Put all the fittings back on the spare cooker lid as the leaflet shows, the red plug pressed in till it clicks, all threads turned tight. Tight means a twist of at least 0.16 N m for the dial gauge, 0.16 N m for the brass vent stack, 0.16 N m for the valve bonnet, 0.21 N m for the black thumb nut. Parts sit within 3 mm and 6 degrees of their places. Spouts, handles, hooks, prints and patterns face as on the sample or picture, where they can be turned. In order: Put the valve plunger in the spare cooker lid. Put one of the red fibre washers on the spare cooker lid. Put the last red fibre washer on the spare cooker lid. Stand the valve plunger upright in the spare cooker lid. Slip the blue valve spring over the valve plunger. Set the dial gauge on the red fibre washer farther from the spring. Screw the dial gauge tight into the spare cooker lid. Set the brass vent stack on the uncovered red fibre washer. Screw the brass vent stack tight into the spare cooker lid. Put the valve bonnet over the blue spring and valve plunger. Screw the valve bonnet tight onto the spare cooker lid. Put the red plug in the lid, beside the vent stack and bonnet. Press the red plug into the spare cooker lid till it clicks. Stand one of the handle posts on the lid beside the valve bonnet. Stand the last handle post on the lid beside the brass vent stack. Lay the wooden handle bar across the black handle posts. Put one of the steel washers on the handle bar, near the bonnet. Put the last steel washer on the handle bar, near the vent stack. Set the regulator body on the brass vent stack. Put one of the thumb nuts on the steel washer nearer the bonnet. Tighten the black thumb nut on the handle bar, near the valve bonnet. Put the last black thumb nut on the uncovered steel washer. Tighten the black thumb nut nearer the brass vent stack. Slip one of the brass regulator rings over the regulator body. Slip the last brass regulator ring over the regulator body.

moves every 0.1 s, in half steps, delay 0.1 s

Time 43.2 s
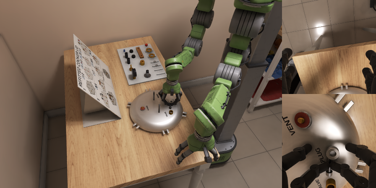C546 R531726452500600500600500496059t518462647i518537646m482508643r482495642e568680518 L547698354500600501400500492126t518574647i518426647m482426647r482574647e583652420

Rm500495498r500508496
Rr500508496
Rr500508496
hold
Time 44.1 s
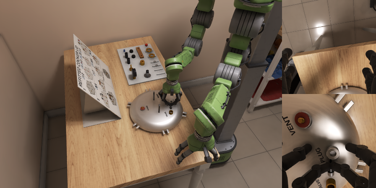C546 R531726452500600500600500496059t518462647i518537646m482510642r482493643e568680518 L547698354500600501400500492126t518574647i518426647m482426647r482574647e583652420

Rm500506500r500492502
Rm500505501r500493501
Rr500495500
hold
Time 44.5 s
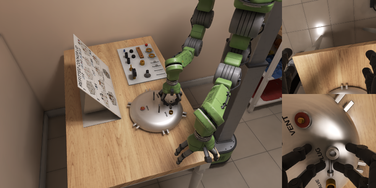C546 R531726452500600500600500496059t518462647i518537646m482516643r482484645e568680518 L547698354500600501400500492126t518574647i518426647m482426647r482574647e583652420

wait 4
R504500501
hold
hold
Rt500501499
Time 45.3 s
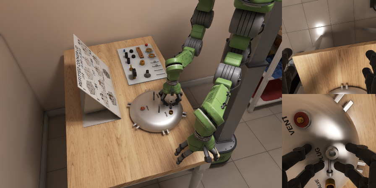C546 R532726452500600500600500496059t518462647i518537646m482516643r482483645e568680518 L547698354500600501400500492126t518574647i518426647m482426647r482574647e583652420

hold
Rt500502500m500496501r500504501
Rt500500501
Rm500496501r500504501
Rm500496501
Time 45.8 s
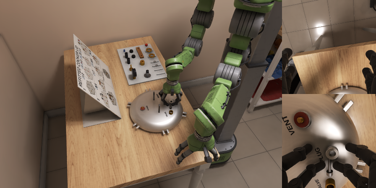C546 R532725452500600500600500496059t518463647i518537646m482513644r482486646e568680518 L547698354500600501400500492126t518574647i518426647m482426647r482574647e583652420

Rm500495501
hold
Rm500495501
Rm500498501
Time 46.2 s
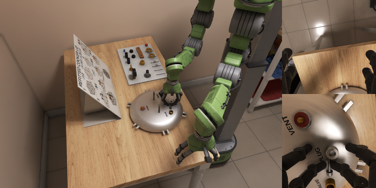C546 R532725452500600500600500496059t518463647i518537646m482508645r482487646e568680518 L547698354500600501400500492126t518574647i518426647m482426647r482574647e583652420

Rm500500501
hold
hold
Rr500505501
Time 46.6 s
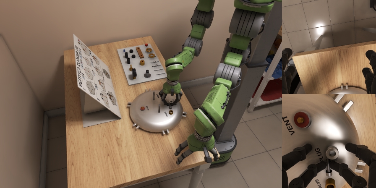C546 R532725452500600500600500496059t518463647i518537646m482508646r482487646e568680518 L547698354500600501400500492126t518574647i518426647m482426647r482574647e583652420

hold
hold
Rr500505500
Rm500499501r500505500
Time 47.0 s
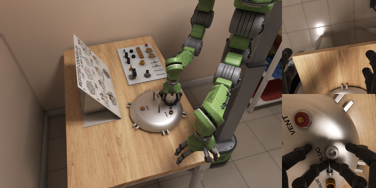C546 R532725452500600500600500496059t518463647i518537646m482509646r482491647e568680518 L547698354500600501400500492126t518574647i518426647m482426647r482574647e583652420

Rm500498501
R503502504m500497501r500504499
Rm500495500r500503498
Rm500495498r500500498
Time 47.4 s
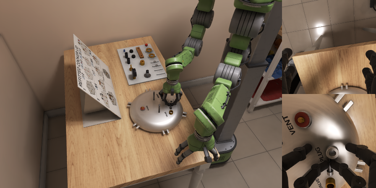C546 R532725452500600500600500496059t518463647i518537646m482508648r482493648e568680518 L547698354500600501400500492126t518574647i518426647m482426647r482574647e583652420

Rr500498499
Rm500499498r500498499
Rm500501499r500500499
Rm500502499r500502499
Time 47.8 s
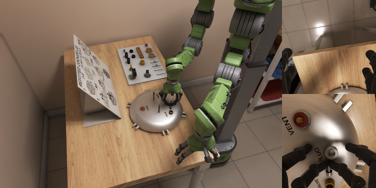C546 R532725452500600500600500496059t518463647i518537646m482507646r482490646e568680518 L547698354500600501400500492126t518574647i518426647m482426647r482574647e583652420

R500498502m500502500r500504500
R500494502
R502488502m500499501r500502501
R502486502
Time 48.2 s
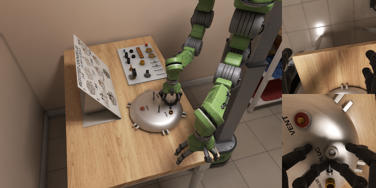C546 R532725452500600500600500496059t518463647i518537646m482509646r482493646e568680518 L547698354500600501400500492126t518574647i518426647m482426647r482574647e583652420

R502484502r500499500
R500486502
R500492502
hold
